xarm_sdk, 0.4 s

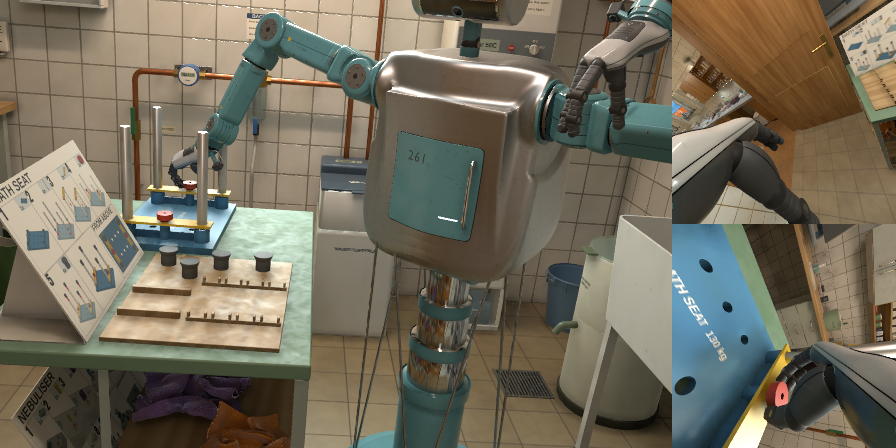R 125 -771 83, -39 -30 -87, 61 -80 0, 33, tips 15 22 125, 21 70 126, 4 70 125. L 355 360 474, 1 0 -100, -97 26 -1, 96, tips 15 12 123, 21 -106 124, 4 -106 125. Base. Camera 1266 641 610, -75 -58 -33, -63 77 8
right.set_servo_cartesian([124.6, -770.6, 83.0, -180.0, 29.7, 37.3])
right.set_gripper_position(293)
right.move_thumb(14.9, 22.0, 124.5)
right.move_index(21.0, 70.3, 125.9)
right.move_middle(3.6, 70.0, 125.4)
left.set_servo_cartesian([354.6, 360.0, 474.3, -179.7, 0.0, -105.0])
left.set_gripper_position(850)
left.move_thumb(15.2, 12.0, 123.1)
left.move_index(21.2, -105.7, 124.2)
left.move_middle(4.1, -106.2, 125.3)
base.move(0.0, 0.0, 0.0)

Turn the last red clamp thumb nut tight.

right.set_servo_cartesian([123.5, -772.4, 83.3, -180.4, 19.1, 9.0])
right.set_gripper_position(140)
right.move_thumb(15.9, 34.6, 121.9)
right.move_index(21.1, 61.4, 123.5)
right.move_middle(4.1, 67.5, 124.5)
left.set_servo_cartesian([354.4, 360.2, 474.2, -179.7, 0.0, -105.0])
